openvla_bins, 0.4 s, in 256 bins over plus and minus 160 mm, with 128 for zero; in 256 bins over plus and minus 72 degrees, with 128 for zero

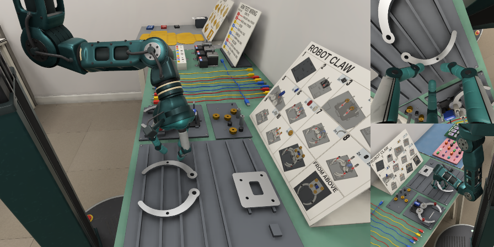R -27 67 579, 1 81 59, -50 -51 70, 40, tips 0 -28 153, 25 14 153, -25 14 153. Base. Camera 446, -2 -81 -58

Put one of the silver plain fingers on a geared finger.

132 149 121 128 124 125 69 128 128 128 128 128 128 128 128 128 128 128 128
